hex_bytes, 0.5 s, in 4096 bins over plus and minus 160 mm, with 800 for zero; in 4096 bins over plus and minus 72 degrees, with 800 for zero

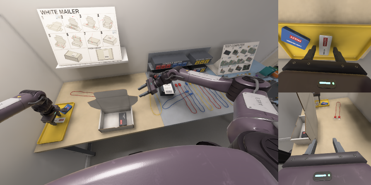R 9 533 423, -81 57 -11, -14 0 99, 55. L -600 656 264, -27 96 -2, 8 0 -100, 60. Base. Camera 687, 0 79 62, 100 0 0

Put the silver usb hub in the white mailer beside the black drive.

8017FC7FD8008008007F382C80087C800800800755800800800
